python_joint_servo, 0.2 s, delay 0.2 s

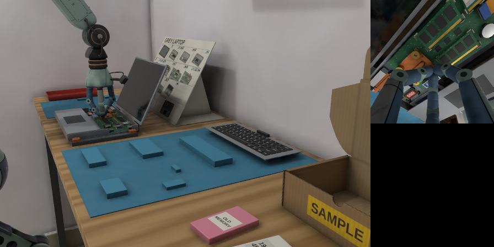R joints -2 10 125 -1 35 166, 357 15 38, 0 0 -100, -95 -30 0, 1, tips 0 -7 144, 10 4 146, -5 5 144. Torso joints 211. Base. Camera 99 -1183 345, 41 87 -28, 90 -43 -2
arm.servo_j([-0.042, 0.176, 2.174, -0.016, 0.618, 2.895])
arm.gripper.move(0.001)
arm.move_thumb(0.000, -0.007, 0.144)
arm.move_index(0.010, 0.004, 0.146)
arm.move_middle(-0.005, 0.005, 0.144)
torso.move(0.211)
base.move(0.000, 0.000, 0.000)

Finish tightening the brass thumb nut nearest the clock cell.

arm.servo_j([-0.046, 0.168, 2.164, -0.024, 0.645, 2.713])
arm.gripper.move(0.013)
arm.move_thumb(0.000, -0.016, 0.146)
arm.move_index(0.014, 0.008, 0.146)
arm.move_middle(-0.013, 0.008, 0.147)
